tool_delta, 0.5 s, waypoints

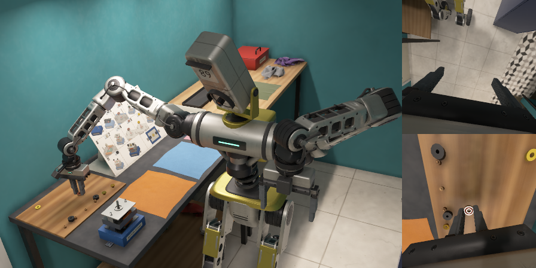R -553 919 1282, -1 100 0, -97 0 25, 20. L 171 635 763, 0 100 0, 89 0 -46, 110. Base. Camera 970, -3 47 88, 100 7 0

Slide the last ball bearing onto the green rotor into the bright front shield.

R523463429500500500494 L500500500
